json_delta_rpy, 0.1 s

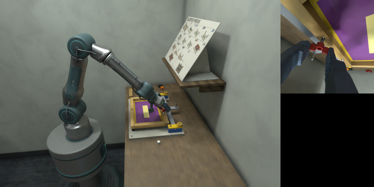R 575 27 900, 45 45 -77, -70 71 1, 41. Base. Camera 404 -854 1491, 4 88 -48, 100 -7 -6

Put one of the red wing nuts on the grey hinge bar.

{"arm": {"position": {"x": 0.3, "y": 1.4, "z": -1.0}, "grip": 0.39}}
